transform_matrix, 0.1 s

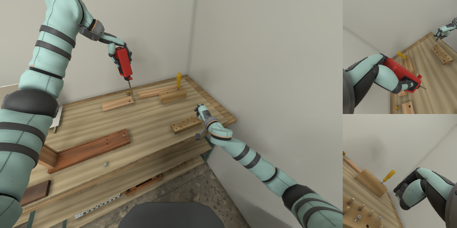R 563 -132 141, 73 20 -66, 63 18 75, 0, tips 18 37 67, 15 41 105, 5 37 62. L 608 197 375, -5 -5 -100, -67 75 -1, 34, tips 21 -16 104, 15 -63 105, 2 -61 104. Base. Head 0 42. Camera 117 -1 585, 69 0 -72, 0 -100 0
right matrix: -0.269 0.632 0.726 0.563 0.963 0.182 0.198 -0.132 -0.006 0.753 -0.658 0.141; gripper: 0.000; thumb: 0.018 0.037 0.067; index: 0.015 0.041 0.105; middle: 0.005 0.037 0.062
left matrix: -0.743 -0.667 -0.049 0.608 -0.665 0.745 -0.055 0.197 0.073 -0.008 -0.997 0.375; gripper: 0.034; thumb: 0.021 -0.016 0.104; index: 0.015 -0.063 0.105; middle: 0.002 -0.061 0.104
base: 0.000 0.000 0.000
head: -0.001 0.732

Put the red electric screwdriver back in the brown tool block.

right matrix: -0.254 0.628 0.735 0.563 0.967 0.166 0.193 -0.135 -0.001 0.760 -0.650 0.141; thumb: 0.017 0.038 0.067; middle: 0.006 0.037 0.062
left matrix: -0.799 -0.599 -0.046 0.633 -0.598 0.800 -0.042 0.189 0.062 -0.006 -0.998 0.339; gripper: 0.019; thumb: 0.020 -0.060 0.082; index: 0.017 -0.032 0.093; middle: 0.004 -0.049 0.100
